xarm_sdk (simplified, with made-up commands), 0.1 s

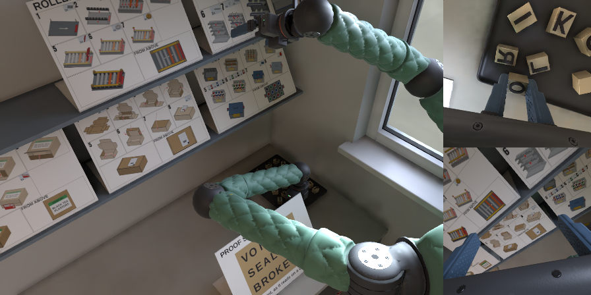R 590 440 945, 69 52 -51, 29 -84 -46, 110. L 725 214 39, 0 0 -100, 62 -79 0, 25. Base. Camera -372 644 1442, 74 -8 -67, -15 -99 -5
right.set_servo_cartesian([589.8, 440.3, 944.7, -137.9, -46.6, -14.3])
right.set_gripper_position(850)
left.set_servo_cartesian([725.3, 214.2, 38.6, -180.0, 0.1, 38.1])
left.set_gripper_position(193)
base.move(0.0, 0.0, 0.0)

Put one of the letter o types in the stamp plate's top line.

right.set_servo_cartesian([589.4, 440.1, 944.9, -137.9, -46.6, -14.3])
left.set_servo_cartesian([728.2, 217.5, 63.5, -180.0, 0.2, 36.6])
left.set_gripper_position(2)
base.move(0.1, -0.1, 0.0)
